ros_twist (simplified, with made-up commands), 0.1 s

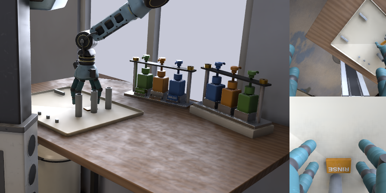R 356 -146 36, 0 0 -100, 68 -74 0, 59, tips 19 -38 137, 19 37 137, -19 36 137, -19 -38 137. L 472 145 452, 0 0 -100, 0 -100 0, 112, tips 19 66 131, 19 -66 131, -19 -66 131, -19 66 131. Base. Camera -1075 -464 478, 96 7 -28, 9 -99 6

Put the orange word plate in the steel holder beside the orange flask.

right_twist: {linear: {x: 0.000, y: 0.000, z: 0.000}, angular: {x: 0.00, y: 0.00, z: 0.00}}
right_gripper: {position: 0.109}
right_thumb: {thumb_x: 0.000, thumb_y: -0.037, thumb_z: -0.009}
right_index: {index_x: 0.000, index_y: 0.037, index_z: -0.008}
right_middle: {middle_x: 0.000, middle_y: 0.038, middle_z: -0.009}
right_ring: {ring_x: 0.000, ring_y: -0.032, ring_z: -0.007}
left_twist: {linear: {x: 0.000, y: 0.000, z: 0.000}, angular: {x: 0.00, y: 0.00, z: 0.00}}
left_gripper: {position: 0.112}
left_thumb: {thumb_x: 0.000, thumb_y: 0.000, thumb_z: 0.000}
left_index: {index_x: 0.000, index_y: 0.000, index_z: 0.000}
left_middle: {middle_x: 0.000, middle_y: 0.000, middle_z: 0.000}
left_ring: {ring_x: 0.000, ring_y: 0.000, ring_z: 0.000}
cmd_vel: {linear: {x: 0.000, y: 0.000}, angular: {z: 0.00}}
